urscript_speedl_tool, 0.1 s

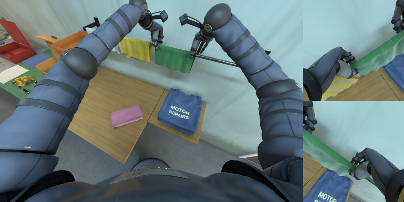R 217 291 519, -4 99 12, 34 -10 94, 17, tips 15 31 124, 21 62 125, 4 63 124, -12 60 122, -28 62 109. L 38 290 607, 12 99 5, -51 10 -85, 17, tips 15 -29 125, 21 -61 125, 4 -60 125, -13 -57 122, -28 -58 109. Base. Head -3 54. Camera 1555, 0 81 58, 100 0 0

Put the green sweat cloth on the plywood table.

speedl(in_tool([-0.002, 0.004, -0.015, 0.00, 0.00, 0.00]), a=5) # right
rq_move(250) # right
set_thumb([0.000, 0.000, 0.000]) # right
set_index([0.000, 0.000, 0.000]) # right
set_middle([0.000, 0.000, 0.000]) # right
set_ring([0.000, 0.000, 0.000]) # right
set_little([-0.001, -0.010, 0.000]) # right
speedl(in_tool([-0.001, -0.005, -0.018, 0.00, 0.00, 0.00]), a=5) # left
rq_move(249) # left
set_thumb([0.000, 0.000, 0.000]) # left
set_index([-0.008, 0.011, 0.001]) # left
set_middle([0.000, 0.000, 0.000]) # left
set_ring([0.000, 0.011, -0.004]) # left
set_little([0.000, 0.000, 0.000]) # left
set_base([0.000, 0.000, 0.00])
set_head([0.00, 0.00])
